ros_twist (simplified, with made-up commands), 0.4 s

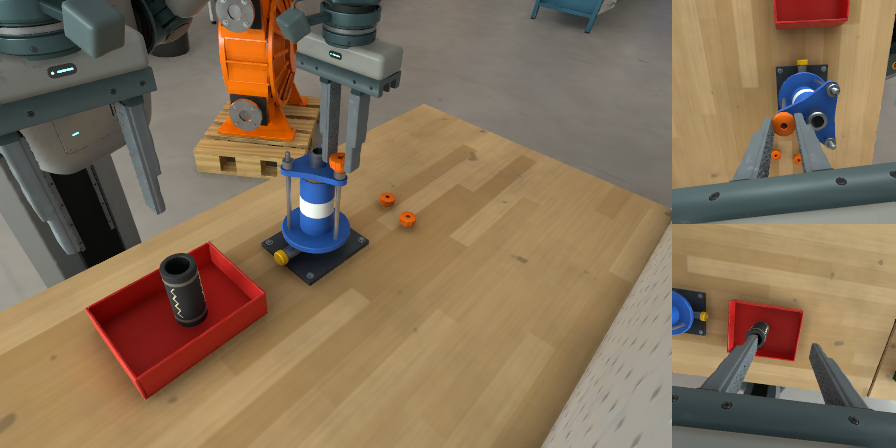R 481 -279 265, 0 0 -100, -33 -94 0, 74. L 600 7 212, 0 0 -100, -97 24 0, 29. Camera 797 -474 541, -28 69 -66, 91 42 5

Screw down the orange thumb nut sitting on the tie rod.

right_twist: {linear: {x: 0.000, y: 0.000, z: 0.000}, angular: {x: 0.00, y: 0.00, z: 0.00}}
right_gripper: {position: 0.074}
left_twist: {linear: {x: 0.000, y: 0.000, z: -0.001}, angular: {x: -0.02, y: -0.01, z: -2.16}}
left_gripper: {position: 0.000}
